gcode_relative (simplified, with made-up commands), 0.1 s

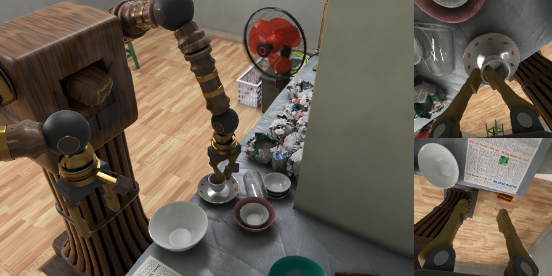R 429 -244 272, 1 1 -100, 0 -100 -1, 60. L 456 159 63, -4 2 -100, -41 -91 0, 4. Camera 886 -481 829, -47 62 -63, 81 58 -4

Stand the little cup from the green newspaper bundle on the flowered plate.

T2 G91 G1 X-0.2 Y-0.2 Z-2.8 A0.0 B0.0 C0.0 S0.3
